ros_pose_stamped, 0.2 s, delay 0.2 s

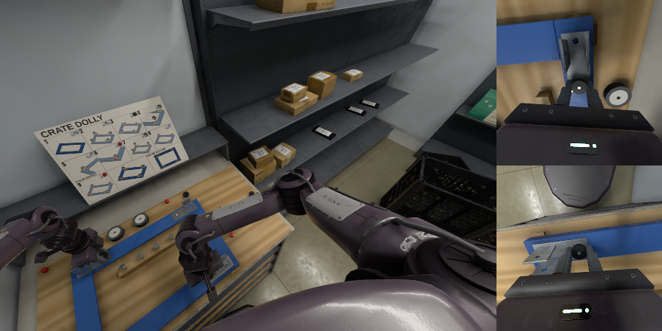R 321 51 57, 0 0 -100, -25 97 0, 27. L 517 412 58, 0 0 -100, 99 13 0, 27. Base. Camera 131 -24 791, 63 -23 -74, -34 -94 0
right_pose: {position: {x: 0.3207, y: 0.0513, z: 0.0573}, orientation: {x: 0.126, y: -0.992, z: 0.000, w: 0.000}}
right_gripper: {position: 0.0269}
left_pose: {position: {x: 0.5169, y: 0.4122, z: 0.0578}, orientation: {x: -0.659, y: -0.752, z: -0.001, w: 0.001}}
left_gripper: {position: 0.0269}
base: {forward: 0.0000, left: 0.0000, turn_left: 0.000}

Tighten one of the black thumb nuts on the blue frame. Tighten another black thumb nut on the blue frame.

right_pose: {position: {x: 0.3194, y: 0.0519, z: 0.0576}, orientation: {x: -0.292, y: -0.956, z: 0.001, w: 0.000}}
right_gripper: {position: 0.0000}
left_pose: {position: {x: 0.5170, y: 0.4127, z: 0.0575}, orientation: {x: -0.909, y: -0.416, z: 0.000, w: 0.000}}
left_gripper: {position: 0.0000}
